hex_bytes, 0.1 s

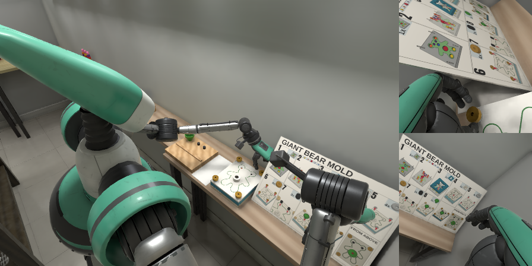R 249 441 259, 0 100 0, 83 0 55, 96, tips 15 -12 123, 21 106 124, 4 106 125, -13 107 122, -28 104 102. L 255 725 687, 1 100 0, -86 0 51, 32, tips 15 -23 124, 24 -70 125, 6 -70 125, -10 -40 66, -22 -39 60. Base. Camera 810, -2 60 80, 100 3 0

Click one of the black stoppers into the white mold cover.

8008008008008008000008008008008008008008008008008008008008008008007E28C47E080080183ABFF800800800800800800800800800800800800800800800800800800
